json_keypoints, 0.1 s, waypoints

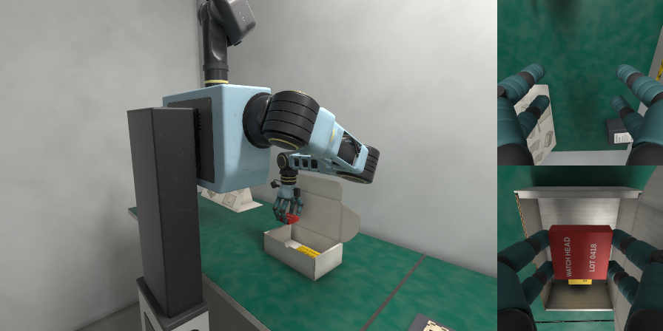R 385 52 960, 0 0 -100, 100 1 0, 52, tips 19 -34 131, 19 35 131, -19 34 131, -19 -34 131. L 329 291 1172, 0 0 -100, -100 -1 0, 68, tips 19 42 131, 19 -42 131, -19 -42 131, -19 42 131. Base. Camera -303 -573 1337, 61 77 -19, 78 -62 -2
{"right": {"points": [384.6, 52.2, 1079.6, 348.6, 51.9, 959.6, 420.6, 52.4, 959.5], "thumb": [18.5, -33.6, 130.7], "index": [18.6, 34.7, 130.9], "middle": [-18.6, 34.3, 131.0], "ring": [-18.6, -33.9, 131.1]}, "left": {"points": [329.8, 290.7, 1291.7, 285.5, 290.3, 1171.9, 373.2, 290.8, 1171.5], "thumb": [18.6, 42.1, 131.1], "index": [18.6, -41.8, 131.2], "middle": [-18.6, -41.7, 131.1], "ring": [-18.6, 41.9, 130.9]}, "base": [0.0, 0.0, 0.000]}

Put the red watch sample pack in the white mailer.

{"right": {"points": [384.7, 52.1, 1029.9, 355.6, 51.5, 909.9, 413.6, 51.6, 909.9], "thumb": [18.5, -17.2, 127.6], "index": [18.6, 9.0, 124.9], "middle": [-18.6, 9.3, 125.0], "ring": [-18.6, -8.6, 125.0]}, "left": {"points": [329.6, 290.7, 1291.7, 285.5, 290.5, 1171.8, 372.9, 291.0, 1171.5], "thumb": [18.6, 42.0, 131.1], "index": [18.6, -41.6, 131.3], "middle": [-18.6, -41.6, 131.1], "ring": [-18.6, 42.1, 130.9]}, "base": [0.1, -0.1, 0.000]}
